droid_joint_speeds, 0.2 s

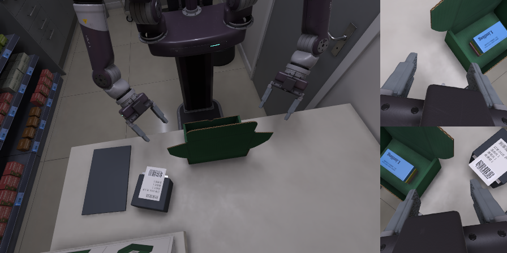R joints 19 28 17 109 -95 -36 41, 509 -207 1054, 48 45 -76, 69 -73 0, 80. L joints 20 28 16 111 -94 -36 38, 503 212 1051, 48 -45 -75, -68 -73 0, 80. Torso joints 799. Base. Camera 839 -76 1605, -50 -1 -87, 12 99 -9

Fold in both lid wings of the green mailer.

[0.10, 0.34, -0.31, -0.38, -0.90, -0.43, 0.41, 0.15, 0.09, 0.32, -0.36, -0.38, -1.03, -0.41, 0.54, 0.15, 0.000, 0.000, 0.000, 0.00]
